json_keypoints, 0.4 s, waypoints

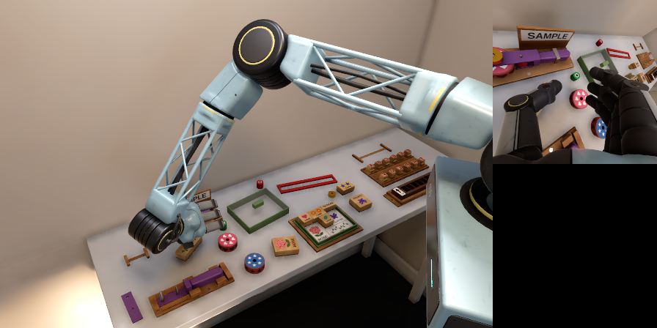R 715 -142 110, -3 -79 -61, -83 -32 45, 47, tips 0 -36 176, 30 34 178, 0 34 178, -30 34 178. Base. Camera 303 582 915, 29 -76 -59, -94 -35 0
{"arm": {"points": [718.2, -47.0, 182.7, 743.0, -131.8, 94.8, 687.1, -153.0, 125.1], "thumb": [0.0, -36.5, 175.7], "index": [30.3, 34.0, 178.4], "middle": [0.0, 33.9, 178.2], "ring": [-30.3, 33.9, 178.2]}, "base": [0.0, 0.0, 0.000]}

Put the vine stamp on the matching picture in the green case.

{"arm": {"points": [779.6, -15.9, 155.0, 795.3, -102.7, 66.9, 736.8, -117.4, 96.7], "thumb": [0.0, -36.6, 175.6], "index": [30.3, 33.8, 178.3], "middle": [0.0, 33.7, 178.1], "ring": [-30.3, 33.9, 178.1]}}
